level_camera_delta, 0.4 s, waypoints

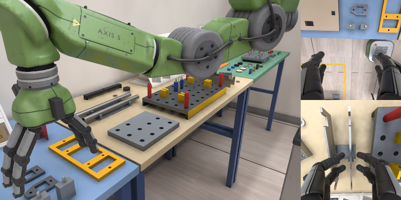R 344 382 1352, 0 100 0, -62 0 -78, 28, tips 19 -22 147, 18 22 147, -18 22 147, -18 -22 146. L -177 269 364, 0 100 0, 63 0 78, 126, tips 18 74 147, 18 -74 147, -18 -74 147, -18 74 147. Base. Camera 1322, 0 38 93, 100 1 0

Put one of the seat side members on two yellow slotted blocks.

R500510501500500500486t500508498i500490497m500490497r500509498 L500500500 B500500500
